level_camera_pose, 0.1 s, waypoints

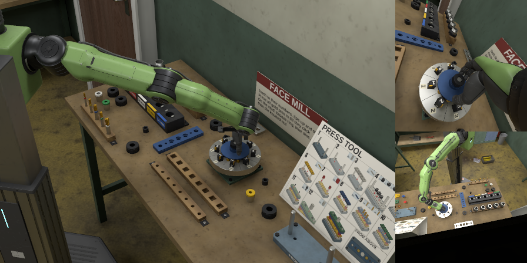R 135 1148 1367, 2 100 2, 0 -2 100, 56, tips 15 15 124, 26 89 126, 6 83 126, -10 40 66. Base. Camera 2063, 0 62 78, 100 1 0
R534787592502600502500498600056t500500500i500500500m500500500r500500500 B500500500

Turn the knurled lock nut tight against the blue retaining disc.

R537787601508600504503496600046i497486499m499493499r500501500 B500500498
